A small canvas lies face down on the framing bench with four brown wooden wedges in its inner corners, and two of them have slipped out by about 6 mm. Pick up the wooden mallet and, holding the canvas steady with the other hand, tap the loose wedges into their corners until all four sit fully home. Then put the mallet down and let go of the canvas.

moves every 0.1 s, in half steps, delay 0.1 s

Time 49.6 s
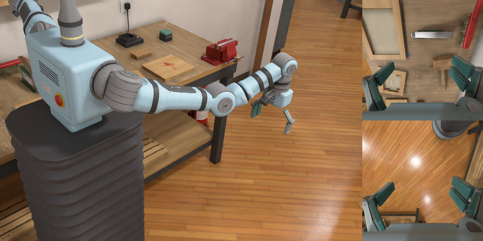C535 R584686521500600500432500573120e532647496 L340681670500600500432500573120e355619612

hold
E490497
E465490
E437482
E420477
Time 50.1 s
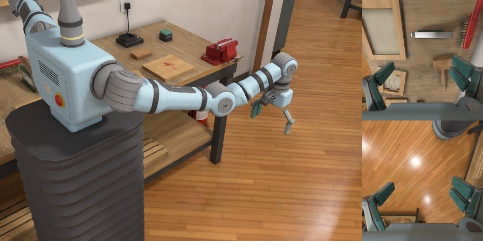C535 R584686521500600500432500573120e532647496 L340681670500600500432500574120e355619612

E425478
E450485
hold
hold
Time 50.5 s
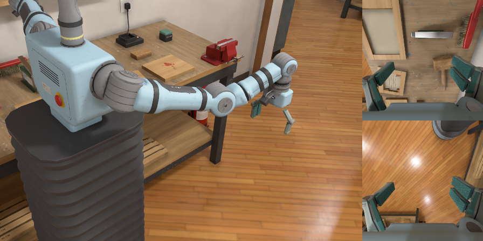C535 R584686521500600500432500573120e532647496 L340681670500600500432500574120e355619612

hold
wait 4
L498500498
L496500498
L492500497502502498500
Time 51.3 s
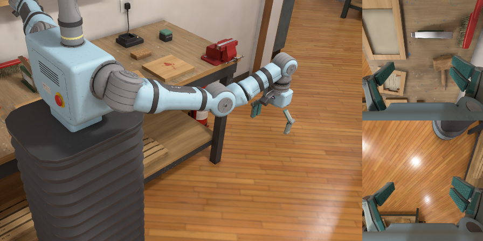C535 R584686521500600500432500573120e532647496 L339681669500600500432500574120e355619611

L487502495504504496500
L485508496504506496500
L485512496504508496500
L489516495506508495500e479526488
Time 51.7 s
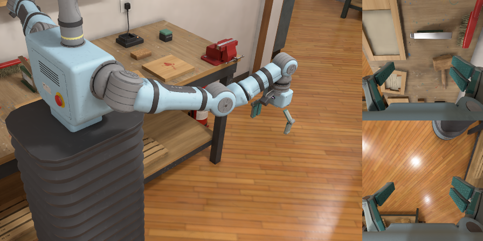C535 R584686521500600500432500573120e532647496 L336682669503600502435500576120e352622610

L496522498505510493500e478534484
Re502500500 L506528503505514493500e489538493
Re502500500 L519532506505514493500e498542498
Re500498500 L534530514507516491500e506544503
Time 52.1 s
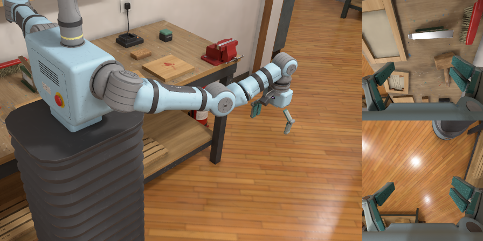C535 R583686521500600500432500573120e532647496 L336687669509599506442501582120e349630608

L547528523509520491500e517544508
L562522529509522493500e528542515
L577512538509522493500
L589502542511520493500
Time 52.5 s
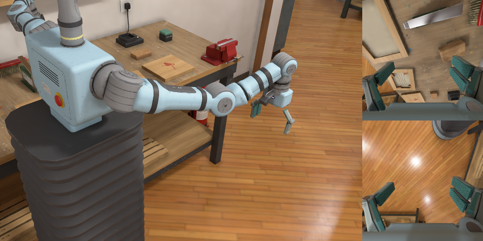C535 R583686521500600500432500573120e532647496 L346693673516598509454499589120e352637610

L610494544509514491500
L630488542505506489500
L647476538501496488500
L652462529497490490500
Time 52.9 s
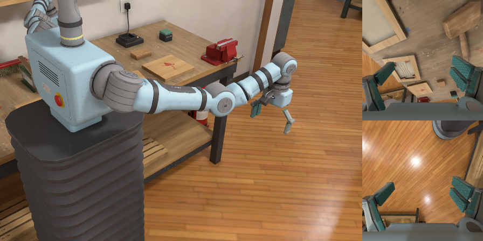C535 R583686521500600500432500573120e532648496 L370692682524596512463497593120e366642616

L652446523497490492500
L637434519501490492500
L616428513503490494500
L591430506504492496500
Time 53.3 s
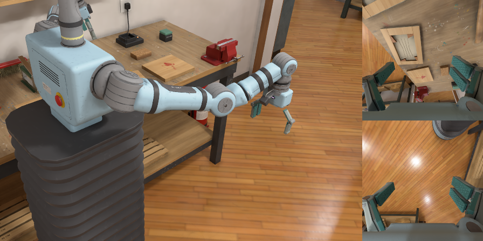C535 R584686521500600500432500573120e532648496 L402681688528595512456501590120e386638622

L567442502504494496500
L546456501
L524476501502498498500
L510490501
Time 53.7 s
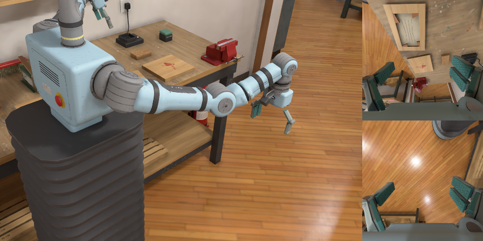C535 R584686521500600500432500573120e532647496 L418668689529594516452500588120e396632623

hold
hold
hold
L498500500
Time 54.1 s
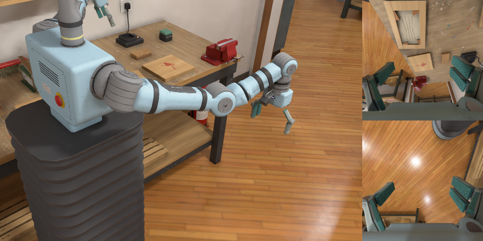C535 R584686521500600500432500573120e532647496 L420666689529594517451500587120e397632623

R500504498 L500504500
R500514498e500514500 L500512500e498514500
R500524500e500524500 L500524500e500526500
R500534500e500536500 L500534500e500536500
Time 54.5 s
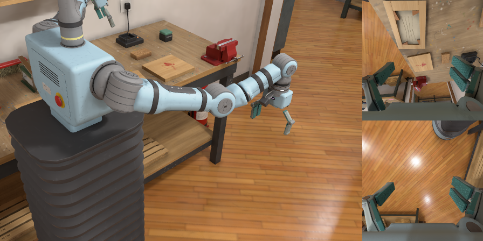C535 R584687521500600500432500573120e532649496 L419668689530594517451500587120e397632623

R500540500e500542500 L500542500e498544500
R500548500e500546500 L500550500e498550500
R500548500e500546500 L500548498e498548500
R500546500e500546500 L500546498e498546500
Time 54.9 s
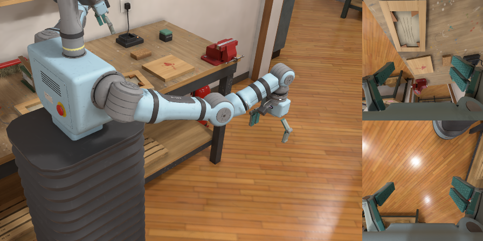C535 R584697521500600500432500573120e532657496 L419677689530594517451500587120e397642623

R500542500e500542500 L500540500e500542500
R500542500e500542500 L500540500e500542500
R500540500e500542500 L500540498e500542500
R500542500e500544500 L500542498e498544500
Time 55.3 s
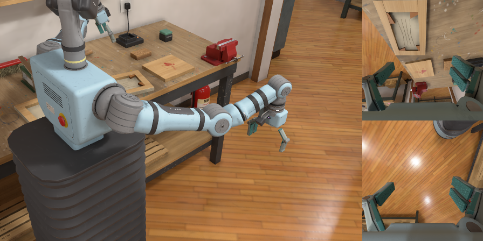C535 R584707521500600500432500573120e532667496 L420687689530594517451500587120e397652623

R500540500e500542500 L498540500e500540500
R500542498e500544500 L498542500e500542500
R500542498e500544500 L500542500e500544500
R498542500e500544500 L500544500e500544500
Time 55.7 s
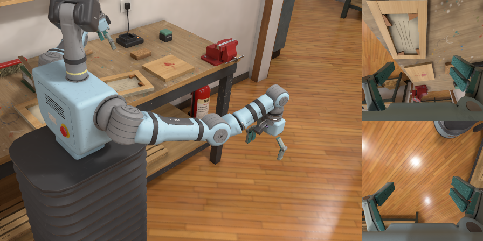C535 R584717521500600500432500573120e532680496 L419698689530594517451500587120e397664623

R500538500e500540500 L500538500e500540500
R500542500e500542500 L500542498e500542500
R500544500e500544500 L500542498e500544500
R500544500e500544500 L500544500e500544500
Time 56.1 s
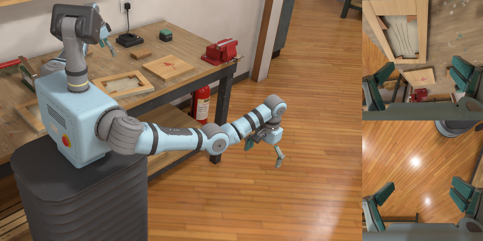C535 R584726521500600500432500573120e532686496 L419706689530594517451500587120e397671623

R500544498e500544500 L500544500e500542500
R500542498e500542500 L500542500e500542500
R500534500e500538500 L500534500e500536500
R500522500e502530502 L500522500e502526500
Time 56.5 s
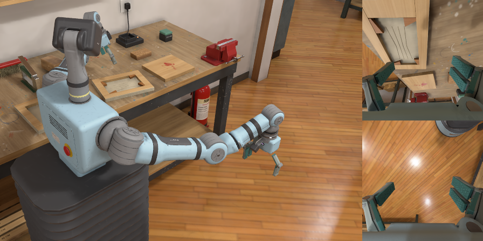C535 R584735521500600500432500573120e532696496 L419716689530594517451500587120e397681623

R498514500 L500514498
hold
hold
hold
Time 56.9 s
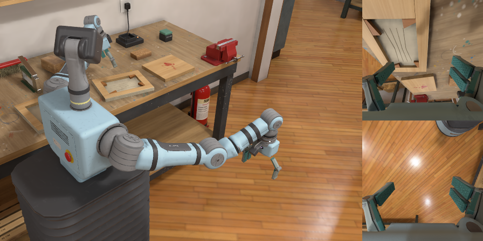C535 R584739521500600500432500573120e532700496 L419719689530594517451500587120e397684623

hold
L500532500500500500460
L500562500500500500460
R500500500 L498570502500500498460
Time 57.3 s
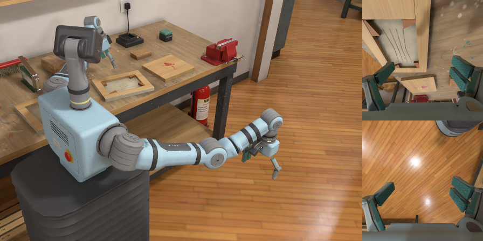C535 R583739521500600500432500573120e532700496 L419722689530594517451500587117e396687623

L496568500500500498469
L496552500
L498536500
L500526498
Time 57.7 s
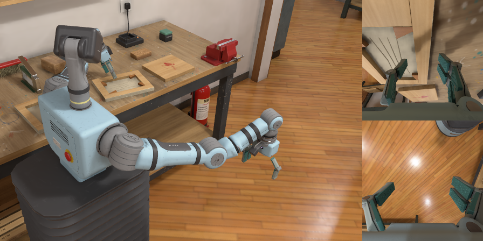C535 R583739521500600500432500573120e532700496 L419736689530594516451501587072e394695622

L500524498
L500516500
hold
hold
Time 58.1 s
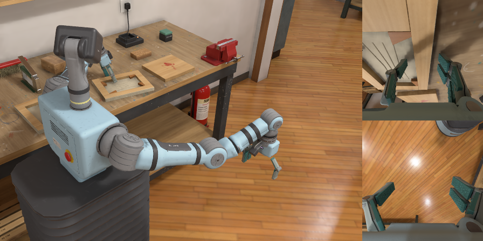C535 R584739521500600500432500573120e532700496 L419741689530594516451500587072e394698621

L500500500500500500460
L500500500500500500460
L500500500500500500460
L500500498500500500460
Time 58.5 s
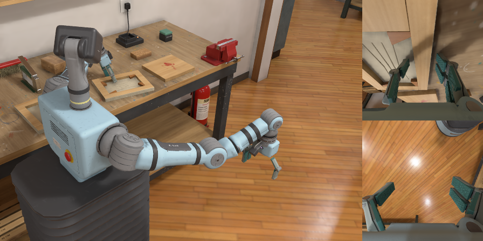C535 R584739521500600500432500573120e532700496 L419741689530594516451500587045e394697621

L498500500500500500464
hold
L500500500
R500500500
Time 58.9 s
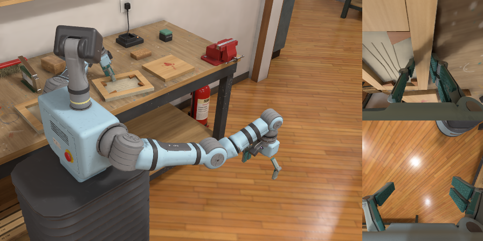C535 R584739521500600500432500573120e532700496 L419741689530594516451501587034e394697621

hold
hold
L500494498
L500486498
L500476500
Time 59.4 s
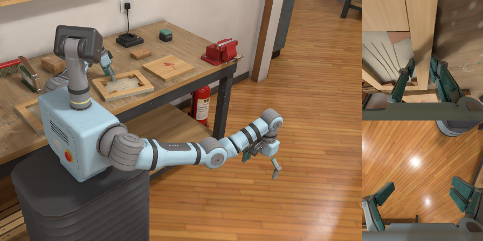C535 R584739521500600500432500573120e532700496 L419741689530594517451500587034e394698621

L506470495
L538472480500506498500
L572480464500510500500
L590488458498512498500
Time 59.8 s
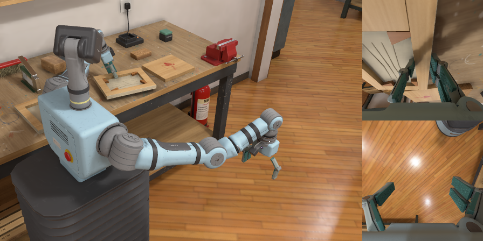C535 R583739521500600500432500573120e532700496 L425735687529594517453499588034e395697621

L594490455496514496500
L594492455498514496500
L592494455498514496500
L590496458498514496500
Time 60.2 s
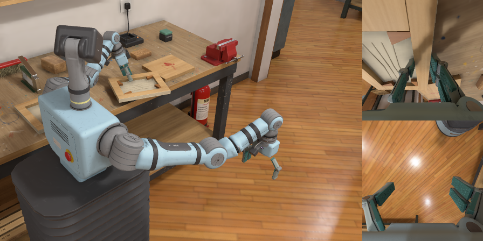C535 R584739521500600500432500573120e532700496 L445734678530594514462498592034e405703619

L592498457498514496500
L590502458498514496500
L590504456498514498500
L588504458500512498500
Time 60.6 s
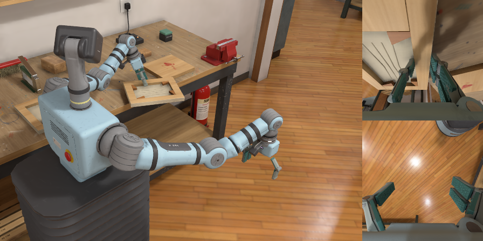C535 R584739521500600500432500573120e532700496 L468735668532594510473499596034e421703614

L582508460500512496500
L549518474498508496500
L515524490
L498522500
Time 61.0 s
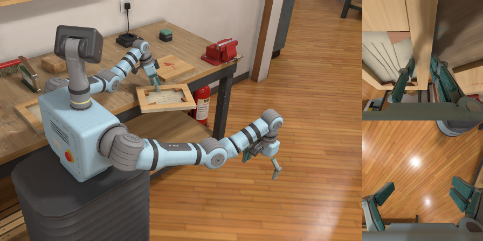C535 R584739521500600500432500573120e532700496 L479738662533594508478499598034e428702611

L496514500
hold
hold
L500498498
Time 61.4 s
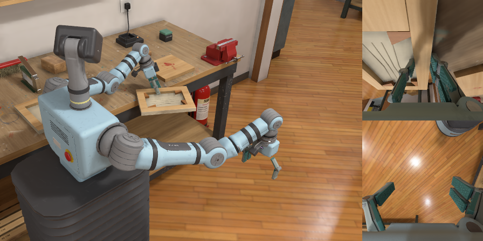C535 R584739521500600500432500573120e532700496 L479741663533594508478500598034e428704610

L498498500498500498500
hold
hold
hold
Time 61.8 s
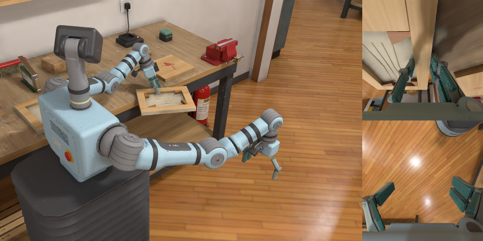C535 R584739521500600500432500573120e532700496 L479741663533594507478500598034e428704610

hold
L500496496
hold
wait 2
R481518544517500506460
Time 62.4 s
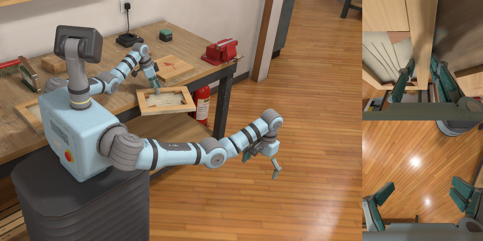C535 R584739521500600500432500573120e532700496 L479741662533594507478500598034e428704610

R462536591534500514460
R453536604538500518460
R450530606538502520460
R444526607541504522460 L498498498498500498500
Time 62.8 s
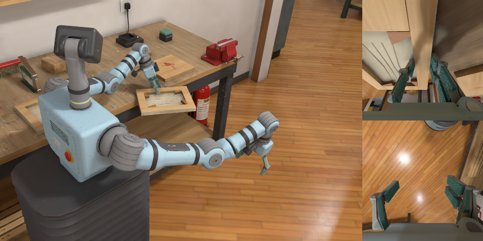C535 R577745536491598518433481572095e530703499 L479741662533594508478500598034e428704610

R442520605541504524479
R437514604541504524500
R435508602543506523500
R433504600543508525500
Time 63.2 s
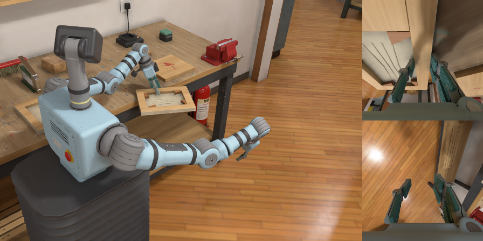C535 R564750560476586545441450564053e526708503 L479741662534594507478500598034e428705610

R431500598541508527500
R429496597542508529500
R427492597542510529500
R424488595544512529500
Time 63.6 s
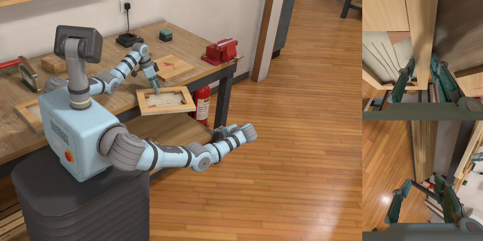C535 R548750582464563569457423548053e520715507 L479741662534594507478500598034e428705610

R424486593544516529500
R422484591544520531500
R420482590546524529500
R421486582543530525500
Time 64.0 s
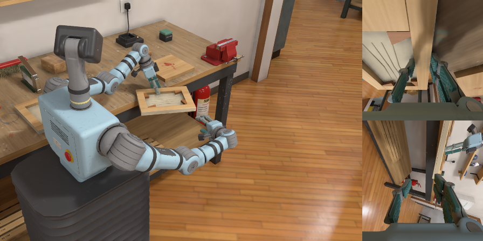C535 R531747603462530587481405524053e509724512 L479741662534594507478500598034e428705610

R428488571539532524500
R454492552524522515500
R482498532509510505500
R493500525
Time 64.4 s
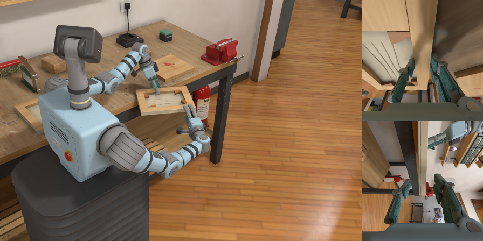C535 R517745618477501597500400501053e494732516 L479741662534594507478500598034e428705610

R495500525
R495498525
R495500525500500500460
R498500514500500500460
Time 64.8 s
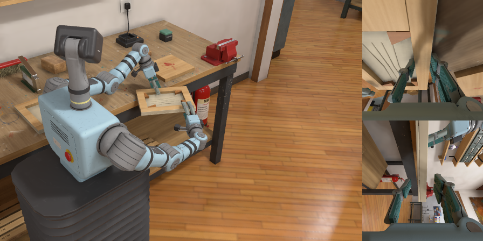C535 R516745624478500598500400500053e495727521 L479741662534594507478500598034e428705610

R500500504498500498460
R500500500498500498460
hold
hold
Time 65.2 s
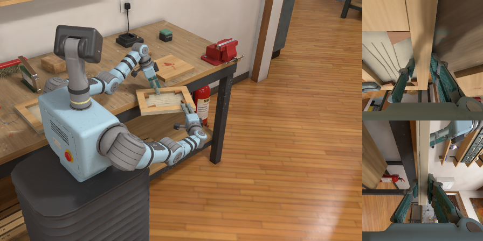C535 R515745626478500598500400500019e496723523 L479741662534594507478500598034e427705610

hold
hold
R500498498500500500500
hold
hold
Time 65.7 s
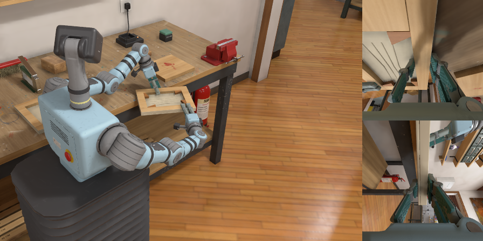C535 R515745626478500598500400500019e496724523 L479741662534594507478500598034e428705610

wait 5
L500498498500500500537
hold
hold
L500500500
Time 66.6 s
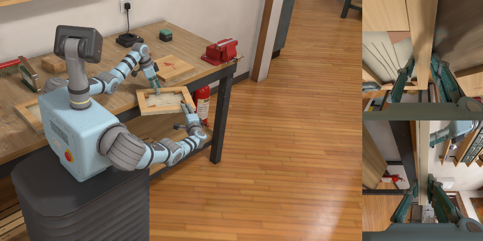C535 R515745626478500598500400500019e496724523 L479741662534594507479500598045e428705610

hold
hold
L500488498
L500466498
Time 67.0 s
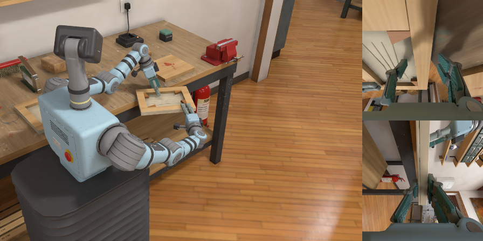C535 R515745626478500598500400500019e496724523 L479741662534594507478501598072e428704610

L500452500
L500448500
L478464519502486502534
L442488553507462505500
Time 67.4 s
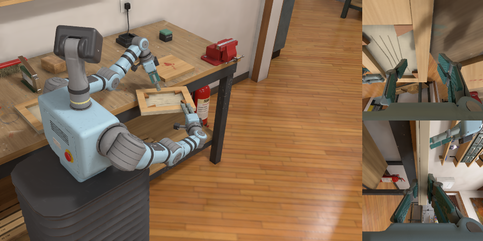C535 R515745626478500598500400500019e496724523 L479731663534594508477500597072e428699612

L416504576511444505500
L406510579513440505500
L400508574513440505500
L395506566515440504500
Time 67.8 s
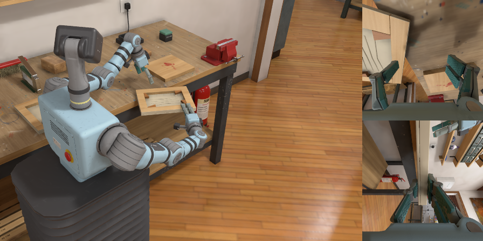C535 R515745626478500598500400500019e496724523 L463731676525594524445493583106e421701614

L392504561515438504500
L390502555517438504500
L389502549517440504500
L384500545519440504500
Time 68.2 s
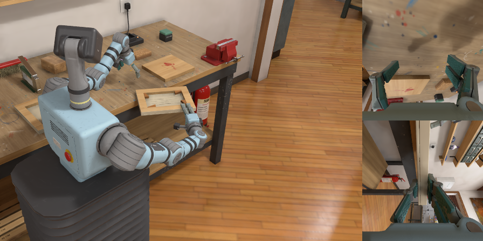C535 R515745626478500598500400500019e496724523 L439732690507591541414485549106e411705617

L382498538519440504500
L381496532521442504500
L378496526523442503500
L379494518525442503500
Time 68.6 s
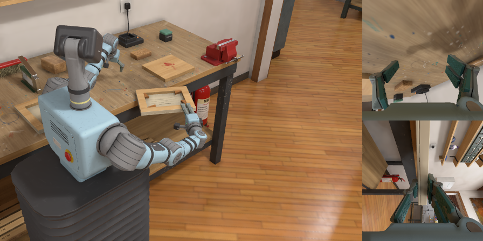C535 R515745626478500598500400500019e496724523 L413732698485585551402480504106e401707618

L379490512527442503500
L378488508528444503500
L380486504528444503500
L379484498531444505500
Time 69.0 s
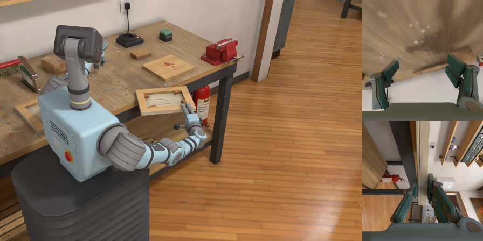C535 R515745626478500598500400500019e496724523 L387730701461574555410483459106e389709617

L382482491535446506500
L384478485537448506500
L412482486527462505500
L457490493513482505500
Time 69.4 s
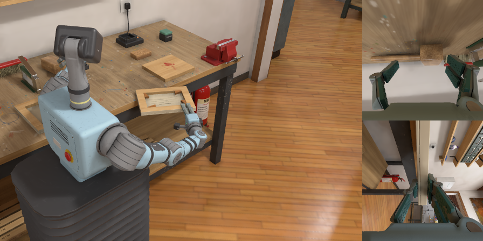C535 R515745626478500598500400500019e496724523 L361727700438560551435497425106e379709616

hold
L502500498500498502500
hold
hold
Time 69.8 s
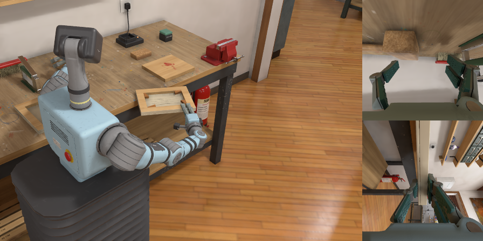C535 R515745626478500598500400500019e496724523 L356725699433556549441500419106e377709615

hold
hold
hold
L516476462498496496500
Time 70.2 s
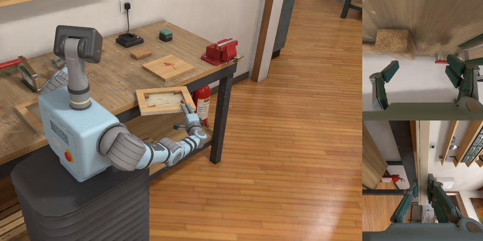C535 R515745626478500598500400500019e496724523 L356725699433556549441500419106e377709615

L528462430495492494500
L508492443498490498500
L480532470502490504500
L481532488
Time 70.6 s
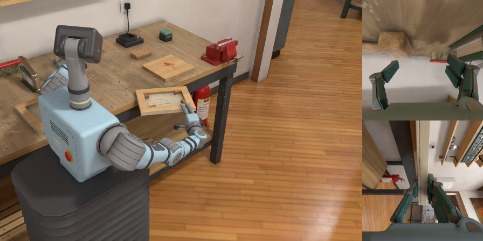C535 R515745626478500598500400500019e496724523 L360722689432557546444500417106e372710613

L492512497
hold
hold
hold
